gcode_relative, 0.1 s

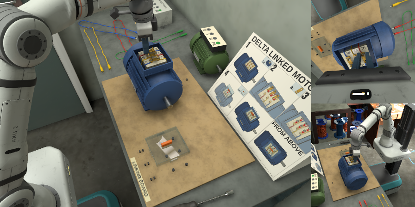R 575 325 241, 0 0 -100, 25 97 0, 14. Base. Camera 374 -309 754, 21 59 -78, 92 -39 -5

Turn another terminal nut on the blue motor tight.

G91 G1 X0.0 Y0.0 Z0.0 A0.0 B0.0 C0.0 S0.0
